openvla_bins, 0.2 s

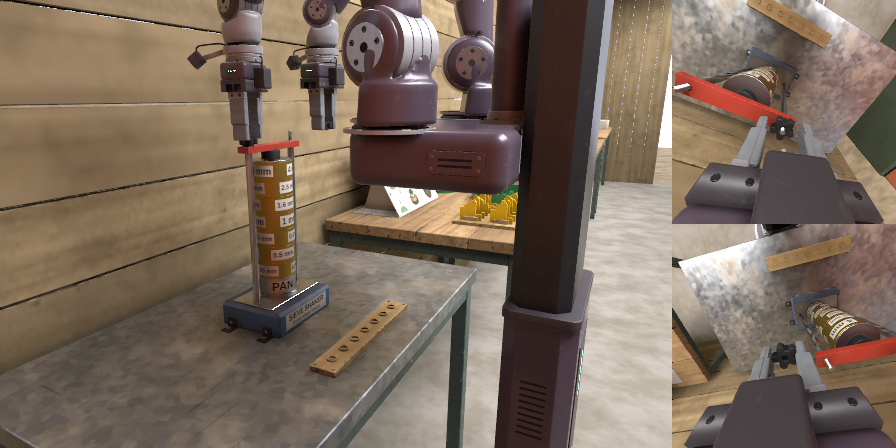R -26 -216 1053, 2 97 24, -53 22 -82, 33. L -163 -169 909, 2 97 24, -28 24 -93, 46. Base. Camera 1210, -2 -97 -24

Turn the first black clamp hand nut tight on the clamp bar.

116 124 114 128 118 126 61 125 109 117 128 107 123 125 128 128 128
